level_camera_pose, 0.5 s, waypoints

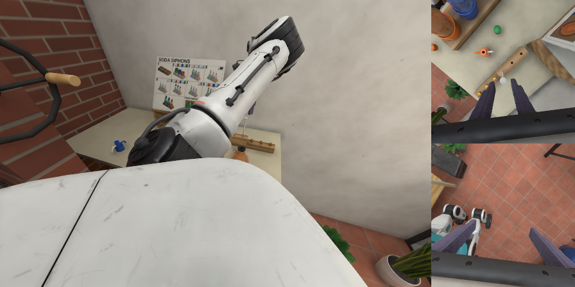R 257 233 -395, 0 100 0, 19 0 -98, 128. L 154 311 656, -1 100 0, -56 0 83, 38. Base. Head 79 38. Camera 532, 0 62 78, 100 0 0
R564558151500600500519500402128 L538578414499600500444500583038 B500500500 E500500

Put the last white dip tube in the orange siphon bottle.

L538586414500600500443500582038
